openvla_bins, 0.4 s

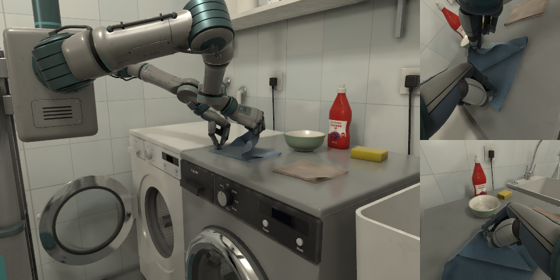R 156 -30 1042, 27 64 72, 94 0 -35, 0, tips 19 46 120, 30 55 121, 6 50 122, -8 29 64, -17 31 56. L 33 22 1086, 0 98 17, -100 0 -2, 0, tips 16 -46 122, 24 -51 120, 6 -46 122, -8 -28 65, -16 -31 56. Camera 1107, -2 -98 -20

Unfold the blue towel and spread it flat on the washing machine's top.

128 128 128 128 128 128 0 128 128 128 128 128 128 128 128 128 128 128 128 128 128 128 124 124 125 129 130 118 41 124 166 142 132 108 135 131 101 136 127 126 139 127 126 136
